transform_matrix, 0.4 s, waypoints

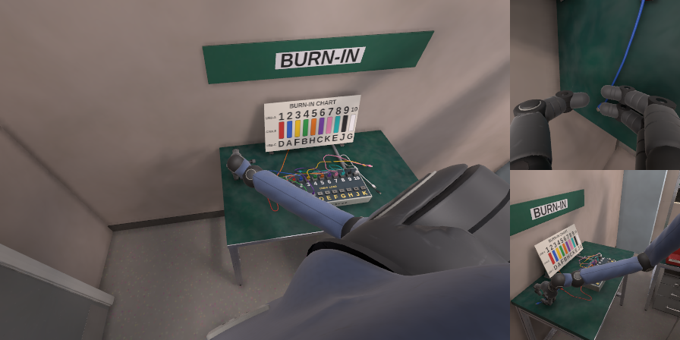R 822 -431 37, 56 -32 -77, -69 33 -64, 16, tips 0 -20 159, 15 18 160, -15 18 160. Base. Head -35 50. Camera 118 -52 952, 52 -36 -77, -57 -82 0
matrix: -0.457 -0.692 0.558 0.822 -0.888 0.328 -0.321 -0.431 0.039 -0.643 -0.765 0.037; gripper: 0.016; thumb: 0.000 -0.020 0.159; index: 0.015 0.018 0.160; middle: -0.015 0.018 0.160
base: 0.000 0.000 0.000
head: -0.610 0.874

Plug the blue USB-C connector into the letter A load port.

matrix: -0.688 -0.658 0.307 0.832 -0.725 0.642 -0.248 -0.422 -0.034 -0.393 -0.919 0.042; thumb: 0.000 -0.021 0.159; index: 0.015 0.019 0.159; middle: -0.015 0.019 0.160
head: -0.607 0.873
